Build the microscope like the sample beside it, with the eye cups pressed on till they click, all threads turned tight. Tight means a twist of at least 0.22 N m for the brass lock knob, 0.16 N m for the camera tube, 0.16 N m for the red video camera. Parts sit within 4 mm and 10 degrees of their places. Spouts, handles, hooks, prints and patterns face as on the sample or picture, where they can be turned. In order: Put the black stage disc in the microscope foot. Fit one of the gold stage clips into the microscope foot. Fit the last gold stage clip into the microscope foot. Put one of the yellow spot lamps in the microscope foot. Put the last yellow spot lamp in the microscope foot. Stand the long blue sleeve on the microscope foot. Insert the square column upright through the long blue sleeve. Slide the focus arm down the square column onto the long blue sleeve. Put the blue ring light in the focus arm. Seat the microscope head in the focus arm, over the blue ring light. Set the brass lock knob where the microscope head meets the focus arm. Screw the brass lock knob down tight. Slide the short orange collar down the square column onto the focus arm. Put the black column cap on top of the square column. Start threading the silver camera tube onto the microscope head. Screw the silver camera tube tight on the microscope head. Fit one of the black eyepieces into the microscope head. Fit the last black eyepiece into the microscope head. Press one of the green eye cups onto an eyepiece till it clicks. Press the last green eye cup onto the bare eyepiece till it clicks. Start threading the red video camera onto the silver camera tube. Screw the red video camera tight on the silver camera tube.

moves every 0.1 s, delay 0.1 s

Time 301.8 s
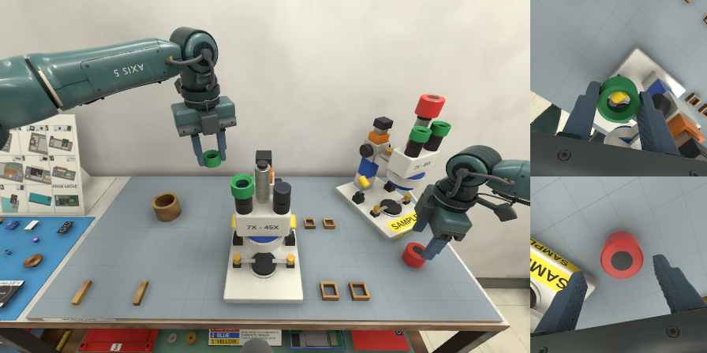C537 R592616329500600501475500403067e627547265 L475572350500600501591499542037e420523299 E498538

L531468471500504500500
L532469471500504500500
L532469470500504500500
L533470470500504500500
L533474469500504500500
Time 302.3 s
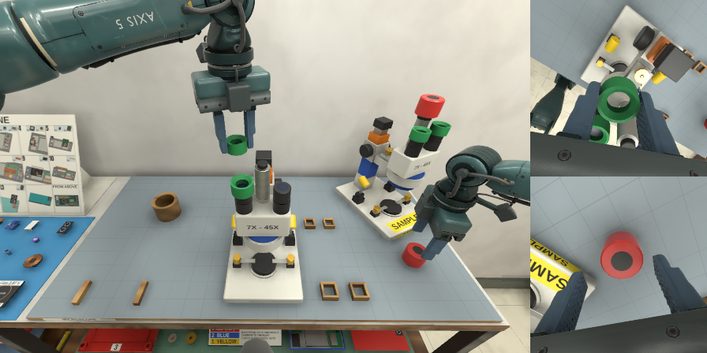C537 R592616329500600500475500403067e627547265 L492555335500600502594499535037e429514298 E498538

L535485468500505500500
L534498468501505500500
L525516477501504500500e512500501
L515528487500503499500e504507504
L506528495499502499500
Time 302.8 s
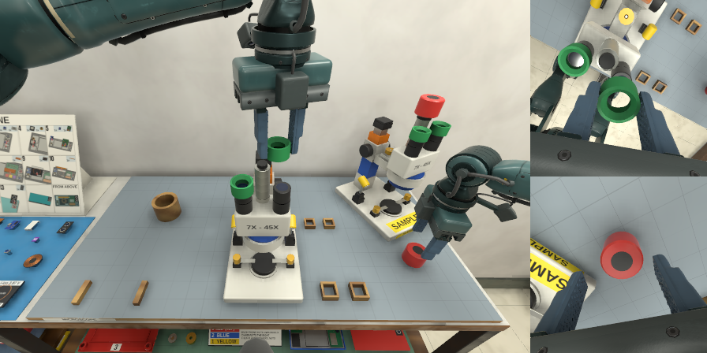C537 R592615329500600501475500403067e627547265 L507554320500600503596499527037e436512298 E498538

L502519499
L500509500500501500500
hold
hold
L500506501
